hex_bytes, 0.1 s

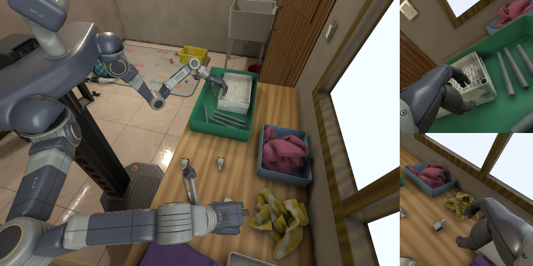R 81 567 177, 7 95 30, 100 -8 3, 52, tips 15 13 124, 24 80 125, 7 80 125, -10 40 66, -21 39 60. L 127 712 915, 25 95 -16, -96 27 12, 39, tips 14 -20 125, 24 -74 126, 6 -74 126, -10 -40 66, -22 -39 60. Base. Camera 788, 1 76 64, 100 -1 0

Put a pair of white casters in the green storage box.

88D76889C8227927C874B80080080080080080080080080080080080080080080086F7B47297EE7E480375F800800800800800800800800800800800800800800800800800800
